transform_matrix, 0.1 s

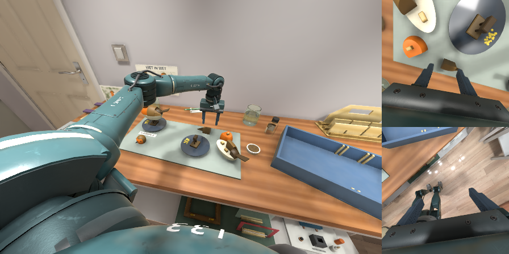R 354 -325 320, 0 0 -100, 0 -100 0, 110. L 591 285 96, 0 0 -100, -41 91 0, 56. Base. Head 36 39. Camera 99 51 490, 63 46 -62, 59 -81 0
right matrix: 1.000 -0.001 0.000 0.354 -0.001 -1.000 0.001 -0.325 0.000 -0.001 -1.000 0.320; gripper: 0.110
left matrix: -0.910 -0.414 0.000 0.591 -0.414 0.910 0.002 0.285 -0.001 0.002 -1.000 0.096; gripper: 0.056
base: 0.000 0.000 0.000
head: 0.630 0.674

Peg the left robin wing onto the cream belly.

right matrix: 1.000 -0.001 0.000 0.354 -0.001 -1.000 0.001 -0.325 0.000 -0.001 -1.000 0.319
left matrix: -0.966 -0.258 0.003 0.599 -0.258 0.966 0.014 0.301 -0.007 0.013 -1.000 0.086
